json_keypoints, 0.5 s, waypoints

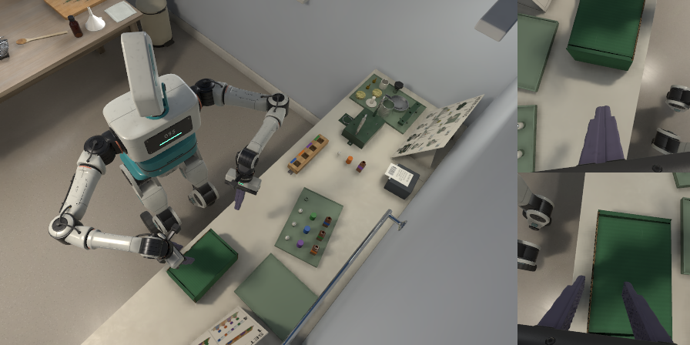R 505 -199 125, 3 34 -94, 99 8 6, 60. L 482 73 165, 15 -27 -95, -87 -49 0, 0. Base. Camera 932 -302 1487, -34 36 -87, 63 77 7
{"right": {"points": [500.7, -239.7, 238.0, 464.9, -202.2, 122.7, 544.2, -195.6, 127.8]}, "left": {"points": [464.3, 106.1, 278.8, 473.4, 68.3, 164.8, 490.9, 78.0, 164.8]}, "base": [0.0, 0.0, 0.000]}

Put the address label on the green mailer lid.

{"right": {"points": [515.2, -261.5, 253.5, 470.5, -183.6, 166.5, 533.2, -205.2, 143.4]}, "left": {"points": [464.5, 106.1, 278.3, 473.6, 68.3, 164.3, 491.1, 78.0, 164.3]}, "base": [0.1, 0.0, 0.000]}
